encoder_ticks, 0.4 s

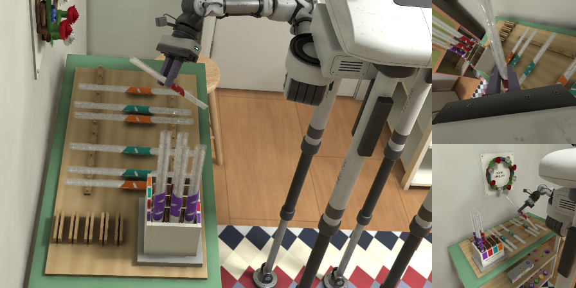R joints 104 86 -78 131 -53 61 -18, 593 -73 259, 34 70 -63, 70 -63 -33, 15. Torso joints 643. Base. Camera 688 1304 1366, -13 -71 -69, -99 6 13
3228,3030,1156,3534,1450,2744,1848,15,643,0,0,2048

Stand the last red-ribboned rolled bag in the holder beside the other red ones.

3175,2944,1224,3634,1504,2668,1827,12,643,0,0,2048
